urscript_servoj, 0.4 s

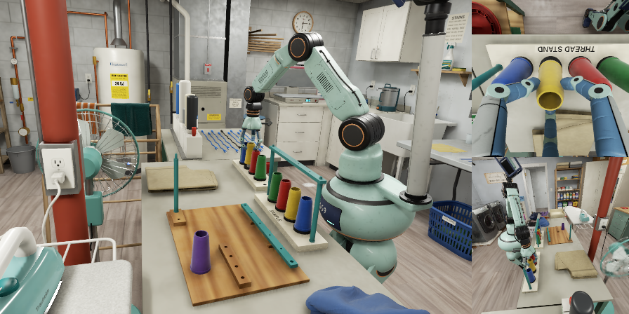R joints 63 32 97 10 48 -131, 221 -466 134, 0 1 -100, 48 88 1, 34, tips 0 -26 146, 22 13 146, -21 12 147. Torso joints 270. Base. Camera 683 919 525, -26 -92 -29, -97 25 5
servoj([1.1043, 0.5662, 1.6923, 0.1765, 0.8346, -2.2896])
rq_move(193)
set_thumb([0.000, -0.026, 0.146])
set_index([0.022, 0.013, 0.146])
set_middle([-0.021, 0.012, 0.147])
set_torso([0.270])
set_base([0.000, 0.000, 0.0000])

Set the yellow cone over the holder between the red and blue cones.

servoj([1.1000, 0.5959, 1.6995, 0.1824, 0.7967, -2.2777])
rq_move(188)
set_thumb([0.000, -0.028, 0.146])
set_index([0.024, 0.014, 0.146])
set_middle([-0.023, 0.014, 0.147])
